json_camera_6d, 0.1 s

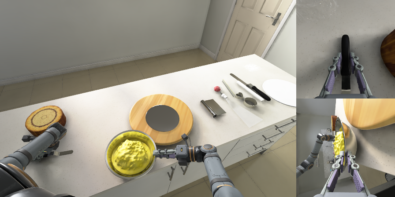R 43 262 730, -94 11 31, 30 71 64, 8. L -552 287 779, -66 62 44, -19 -69 69, 23. Camera 1676, 0 -71 -70
{"right": {"position": [0.043, 0.262, 0.730], "rotation": [0.150, -0.700, 0.698, 0.296, 0.706, 0.644], "gripper": 0.008}, "left": {"position": [-0.552, 0.287, 0.779], "rotation": [-0.731, -0.373, -0.572, -0.189, -0.694, 0.694], "gripper": 0.023}}

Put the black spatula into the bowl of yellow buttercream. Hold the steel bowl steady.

{"right": {"position": [0.044, 0.262, 0.730], "rotation": [0.149, -0.703, 0.695, 0.293, 0.703, 0.648], "gripper": 0.000}, "left": {"position": [-0.552, 0.275, 0.768], "rotation": [-0.730, -0.373, -0.572, -0.190, -0.694, 0.694], "gripper": 0.000}}
